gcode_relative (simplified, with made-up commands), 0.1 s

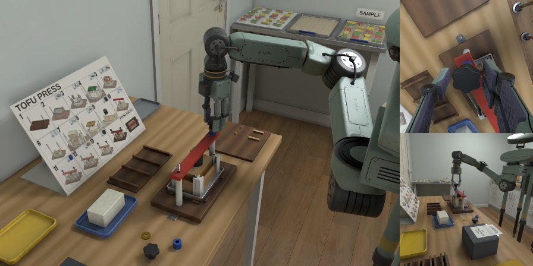R 660 -158 180, 0 0 -100, -89 45 0, 47. Base. Camera 234 796 802, 37 -76 -54, -89 -45 1

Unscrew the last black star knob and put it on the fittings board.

G91 G1 X0.0 Y0.0 Z0.0 A0.0 B0.0 C0.0 S26.1
